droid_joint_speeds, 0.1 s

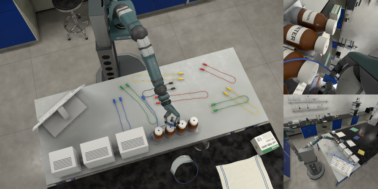R joints 71 60 67 -17 -70, 307 -791 195, -31 -83 -47, 93 -38 5, 2, tips 17 34 106, 18 57 109, 7 46 63. Torso joints 661. Base. Camera 134 -1345 1943, 1 41 -91, 100 -8 -3

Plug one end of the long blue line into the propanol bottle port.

[0.00, 0.05, 0.07, -0.28, -0.03, 1.00, 0.000, 0.000, 0.000, 0.000, 0.000, 0.000, 0.000, 0.000, 0.000, -0.001, 0.000, 0.000, 0.00]
